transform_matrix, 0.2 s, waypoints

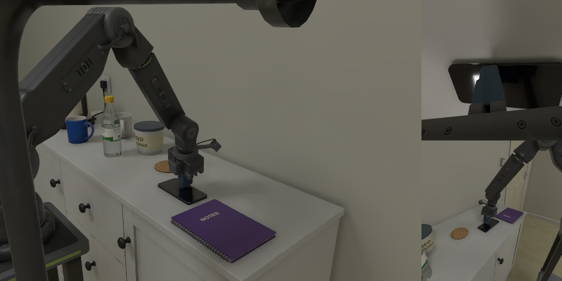R 479 117 25, 18 21 -96, 3 -98 -21, 0. Camera -112 -591 464, 66 68 -32, 72 -69 3
matrix: 0.983 0.030 0.181 0.479 -0.008 -0.978 0.207 0.117 0.183 -0.205 -0.961 0.025; gripper: 0.000

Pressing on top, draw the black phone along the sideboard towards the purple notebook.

matrix: 0.985 0.030 0.170 0.432 -0.005 -0.979 0.202 0.117 0.172 -0.200 -0.964 0.019
